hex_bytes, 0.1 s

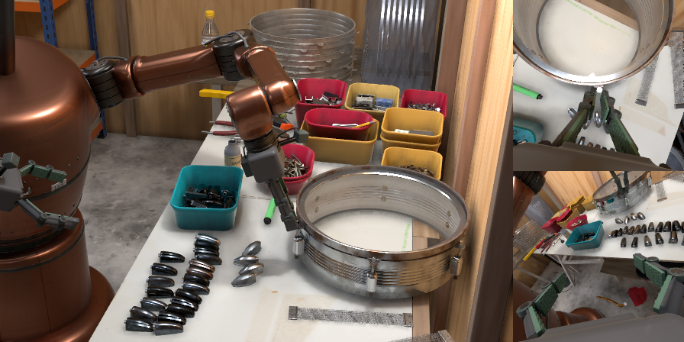R -391 792 1349, 77 48 42, 35 23 -91, 138. L 73 820 1322, 33 94 -1, -4 0 -100, 12. Camera 941, 0 47 88, 100 0 0

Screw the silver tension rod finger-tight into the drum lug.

80080080080080080000080181B8028AE7F9603E9B
